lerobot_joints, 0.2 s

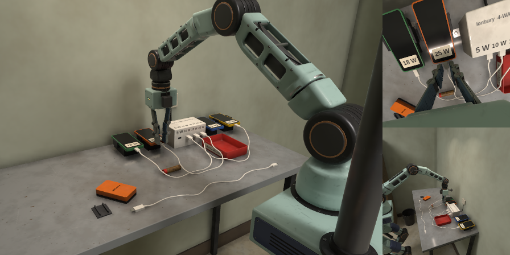R joints -2 49 -2 71 2 59 5, 646 5 869, 1 0 -100, -10 -99 0, 20. Torso joints 312. Base. Camera -223 608 1316, 71 -61 -36, -64 -77 3
{"j1.pos": -1.8, "j2.pos": 49.1, "j3.pos": -2.1, "j4.pos": 71.3, "j5.pos": 1.7, "j6.pos": 59.2, "j7.pos": 5.3, "grip.pos": 14, "t1.pos": 312.5, "forward.pos": 0.0, "left.pos": 0.0, "turn_left.pos": 0.0}

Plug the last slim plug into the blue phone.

{"j1.pos": -1.8, "j2.pos": 44.3, "j3.pos": -3.7, "j4.pos": 76.1, "j5.pos": 2.8, "j6.pos": 59.4, "j7.pos": 9.6, "grip.pos": 20, "t1.pos": 312.5, "forward.pos": 0.0, "left.pos": 0.0, "turn_left.pos": 0.0}
